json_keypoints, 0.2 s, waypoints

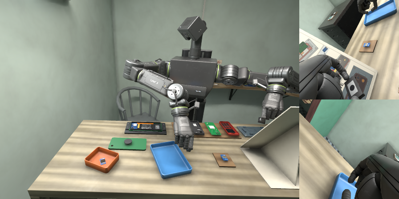R 607 49 62, 6 3 -100, 90 43 7, 6, tips 14 26 90, 15 53 92, 5 36 62, -8 34 55, -18 33 50. L 395 327 122, 0 0 -100, -96 28 0, 21, tips 15 -16 92, 15 -60 92, 5 -38 53, -9 -36 47, -19 -35 43. Base. Camera 1083 74 441, -87 -30 -38, -34 94 2
{"right": {"points": [599.7, 45.2, 182.0, 594.9, 43.6, 61.4, 618.6, 54.7, 63.2], "thumb": [14.3, 25.9, 90.1], "index": [14.8, 52.9, 91.7], "middle": [5.4, 36.4, 62.2], "ring": [-8.4, 34.3, 55.2], "little": [-17.7, 33.2, 49.7]}, "left": {"points": [394.9, 327.1, 241.8, 375.3, 333.0, 121.9, 414.5, 321.6, 121.8], "thumb": [14.8, -15.7, 91.7], "index": [15.1, -60.5, 92.5], "middle": [5.3, -37.6, 52.6], "ring": [-8.7, -36.1, 46.8], "little": [-18.7, -35.2, 43.1]}, "base": [0.0, 0.0, 0.000]}

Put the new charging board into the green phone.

{"right": {"points": [558.1, 156.0, 181.1, 549.8, 152.5, 60.8, 574.4, 161.6, 61.7], "index": [14.3, 52.6, 91.6], "middle": [5.4, 36.2, 60.9], "little": [-17.4, 33.2, 49.9]}, "left": {"points": [394.7, 326.8, 241.9, 382.2, 330.2, 121.9, 407.2, 323.4, 121.9], "thumb": [15.4, -31.3, 86.1], "index": [16.2, -45.5, 85.6], "middle": [5.2, -37.7, 53.4], "ring": [-9.0, -35.4, 48.0], "little": [-18.3, -34.7, 43.6]}, "base": [0.2, -0.5, -0.001]}
